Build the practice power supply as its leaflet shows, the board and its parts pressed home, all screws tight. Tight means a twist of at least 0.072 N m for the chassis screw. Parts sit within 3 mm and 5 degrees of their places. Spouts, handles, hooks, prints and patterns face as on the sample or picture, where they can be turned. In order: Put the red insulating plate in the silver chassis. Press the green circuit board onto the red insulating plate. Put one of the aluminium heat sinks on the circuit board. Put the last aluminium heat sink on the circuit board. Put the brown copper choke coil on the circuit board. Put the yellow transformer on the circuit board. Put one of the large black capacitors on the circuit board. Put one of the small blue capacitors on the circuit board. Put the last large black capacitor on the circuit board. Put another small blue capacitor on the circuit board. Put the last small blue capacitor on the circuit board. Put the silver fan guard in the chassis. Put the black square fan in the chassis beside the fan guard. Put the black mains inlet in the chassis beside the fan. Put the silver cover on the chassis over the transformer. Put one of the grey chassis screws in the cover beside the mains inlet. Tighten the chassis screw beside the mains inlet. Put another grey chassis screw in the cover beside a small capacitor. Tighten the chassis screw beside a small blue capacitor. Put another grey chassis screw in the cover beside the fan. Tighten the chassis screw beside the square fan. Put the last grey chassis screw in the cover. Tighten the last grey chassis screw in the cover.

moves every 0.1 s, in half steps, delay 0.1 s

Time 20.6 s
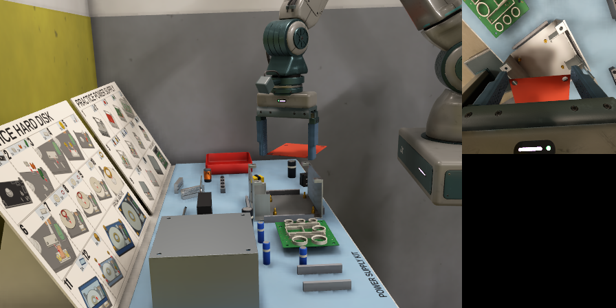C514 R525556478500600500410500544095e576436516

R498526446500448500500
R499542459500456500500
R500554477500466500500
R500554493497482500500
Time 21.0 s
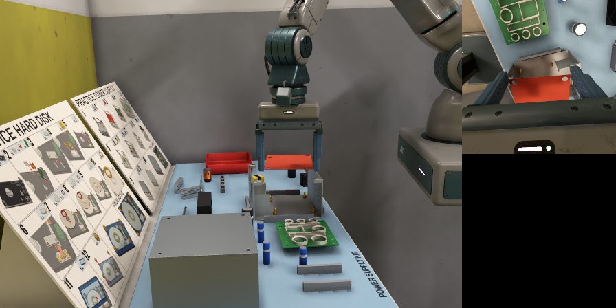C514 R525561468500600501400500509095e569441513

R500544497
R500524500500500500500
hold
hold
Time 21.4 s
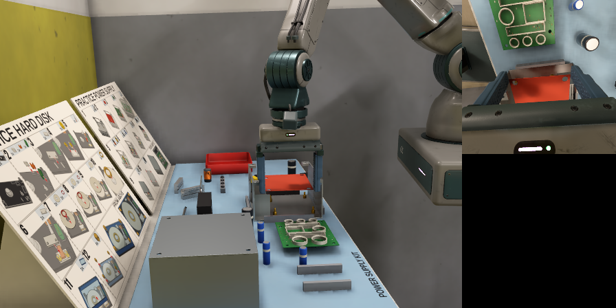C514 R525570466500600500400500501095e563446512

hold
hold
R508504503
R514508508
